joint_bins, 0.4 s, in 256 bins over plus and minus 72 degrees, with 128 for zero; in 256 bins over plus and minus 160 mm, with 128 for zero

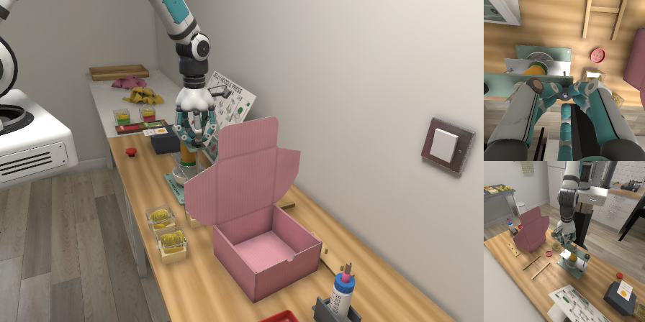R joints -6 30 114 0 35 164, 537 49 213, 0 0 -100, -93 -37 0, 27, tips 0 -20 145, 20 -3 145, 17 13 146, -11 21 146, -18 -11 145. Torso joints 822. Base. Camera 1 -688 606, 62 63 -46, 72 -69 3

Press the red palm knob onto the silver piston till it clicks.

115 117 140 128 127 119 86 128 117 129 138 123 130 131 139 129 121 134 129 116 127 129 128 128 128 128
